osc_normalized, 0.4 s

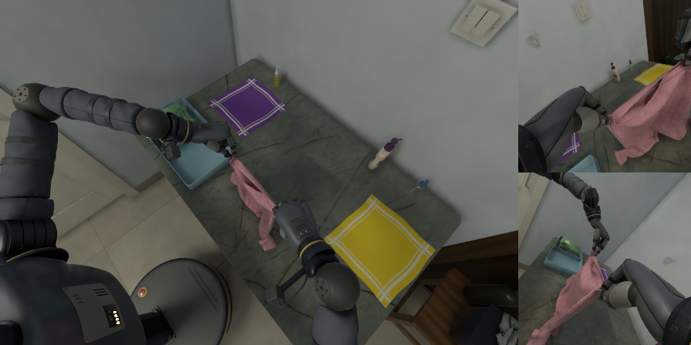R 553 -106 311, 13 42 -90, 26 86 44, 0, tips 14 41 125, 17 52 126, 6 45 62, -10 43 56, -22 41 51. L 574 119 291, 14 -33 -93, -95 23 -23, 0, tips 14 -45 125, 16 -57 127, 6 -45 63, -10 -43 56, -22 -42 51. Base. Camera 422 -203 876, 27 34 -90, 76 -65 -2

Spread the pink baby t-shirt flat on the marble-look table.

[-0.195, -0.003, 0.236, 0.011, 0.007, 0.022, 1.00, 0.000, 0.000, 0.000, 0.000, 0.000, 0.000, 0.000, 0.000, 0.000, 0.000, 0.000, 0.000, 0.000, 0.000, 0.000, -0.205, 0.004, 0.239, -0.122, 0.030, -0.081, 1.00, 0.000, 0.000, 0.000, 0.000, 0.000, 0.000, 0.000, 0.000, 0.000, 0.000, 0.000, 0.000, 0.000, 0.000, 0.000, 0.000, 0.000, 0.000]
